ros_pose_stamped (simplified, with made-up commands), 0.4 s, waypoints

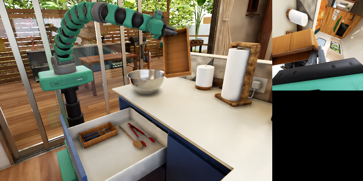R 728 463 668, 22 93 -28, -46 35 82, 7. Camera 1337 -171 689, -79 49 -37, 55 84 -5
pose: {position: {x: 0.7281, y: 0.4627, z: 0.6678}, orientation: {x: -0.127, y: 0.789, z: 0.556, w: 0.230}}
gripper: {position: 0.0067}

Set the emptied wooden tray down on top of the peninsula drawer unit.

pose: {position: {x: 0.7662, y: 0.4684, z: 0.5508}, orientation: {x: -0.289, y: 0.831, z: 0.402, w: 0.253}}
gripper: {position: 0.0000}
